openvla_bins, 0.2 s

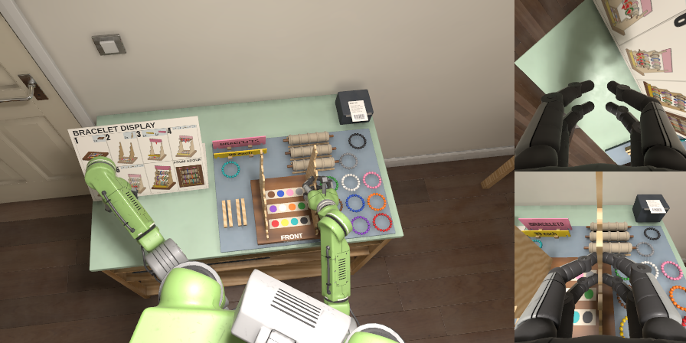R 190 40 1409, -10 -44 89, 99 -12 5, 0, tips 19 -7 146, 18 8 146, -18 7 146, -18 -8 146. L -439 110 1430, -1 42 91, 46 -80 37, 18, tips 18 17 146, 18 -17 147, -18 -17 147, -18 17 147. Base. Camera 1474, 1 -42 -91

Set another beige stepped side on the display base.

128 128 132 125 128 128 0 128 128 128 128 128 128 128 128 128 128 128 128 128 128 128 128 128 128 37 128 128 128 128 128 128 128 128 128 128 128 128 128 128 128
